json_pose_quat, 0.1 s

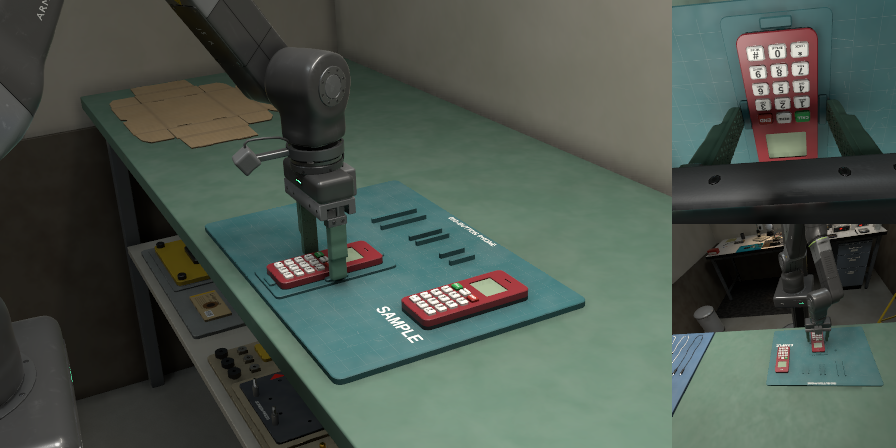R 495 165 28, 0 0 -100, -9 100 0, 75. Base. Camera 197 -777 507, 29 87 -40, 94 -35 -6
{"arm": {"position": [0.495, 0.165, 0.028], "rotation": [0.001, 0.043, -0.999, 0.001], "gripper": 0.075}, "base": [0.000, 0.000, 0.000]}

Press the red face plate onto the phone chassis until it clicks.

{"arm": {"position": [0.495, 0.164, 0.045]}}
